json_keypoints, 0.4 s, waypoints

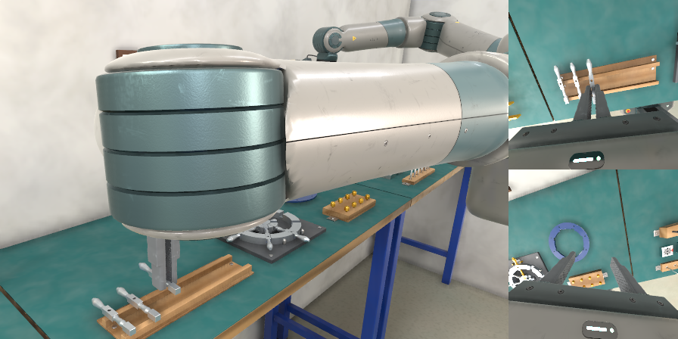R 607 -175 958, 0 0 -100, -36 -93 0, 87. L 431 495 835, 0 0 -100, 0 -100 0, 9. Base. Camera -37 809 1186, 65 -71 -29, -73 -68 4
{"right": {"points": [607.0, -175.7, 1077.9, 626.7, -125.8, 958.0, 587.9, -225.2, 957.7]}, "left": {"points": [430.9, 494.8, 954.7, 431.0, 480.1, 834.8, 431.1, 509.2, 834.7]}, "base": [0.0, 0.0, 0.000]}

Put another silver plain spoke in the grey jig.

{"right": {"points": [607.0, -175.9, 1077.9, 626.7, -125.9, 958.0, 587.9, -225.3, 957.7]}, "left": {"points": [438.1, 424.4, 972.6, 436.9, 412.5, 852.7, 445.7, 430.6, 852.5]}, "base": [-0.2, -0.1, 0.000]}
